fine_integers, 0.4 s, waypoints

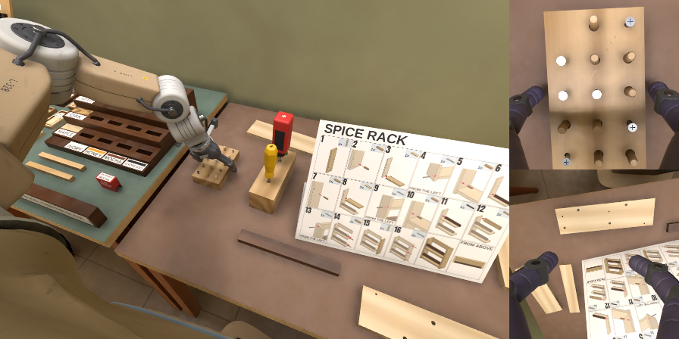R 326 -261 333, 0 0 -100, 0 100 0, 70, tips 0 -44 146, 0 43 147. L 476 418 28, 38 7 -92, 18 -98 -1, 104, tips 0 62 146, 0 -58 147. Base. Camera 89 42 586, 57 35 -74, 52 -86 0
32642,-26136,33298,6,-31393,30,7004,0,-4390,14606,0,4275,14681,47619,41783,2832,-30294,-2708,-6050,10354,0,6205,14608,0,-5810,14708,0,0,0

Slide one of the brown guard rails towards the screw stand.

32646,-26123,33307,7,-31396,20,7040,0,-4401,14523,0,4311,14682,47535,41693,4879,-30289,-2778,-6030,10092,0,5917,14612,0,-5835,14711,-22,19,6
